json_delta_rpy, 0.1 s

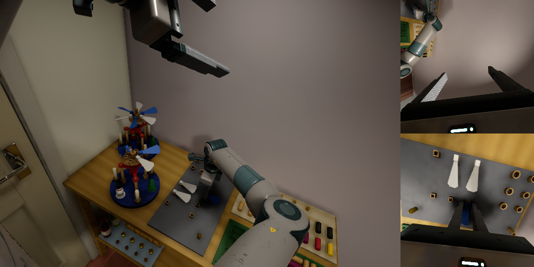R 669 -27 841, 0 0 -100, 97 26 0, 24. L 518 -39 1504, 87 -20 -44, 46 64 61, 128. Base. Camera 163 -259 1610, 66 40 -63, 60 -79 12

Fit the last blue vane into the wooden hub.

{"right": {"position": {"x": 0.0, "y": -0.3, "z": 3.0}, "grip": 0.00}}
